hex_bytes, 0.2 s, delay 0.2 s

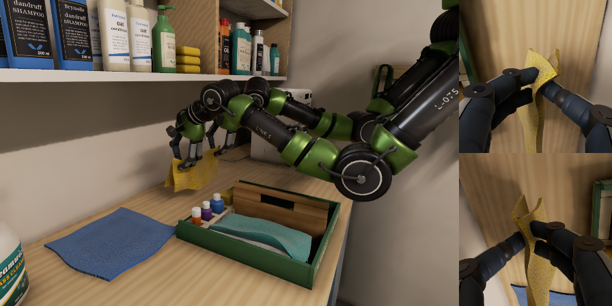R -33 241 869, -24 96 16, 80 29 -53, 2, tips 0 -17 145, 12 1 146, -12 3 146. L -127 241 732, -24 96 17, -77 -29 57, 1, tips 0 13 144, 12 -4 146, -12 -6 144. Base. Camera 386, 1 27 96, 100 -2 0

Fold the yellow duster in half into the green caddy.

8218577837D2813834FFF8008008008008008008008008007DF7CC78C8297F3811FFF800800800800800800800800800800800800
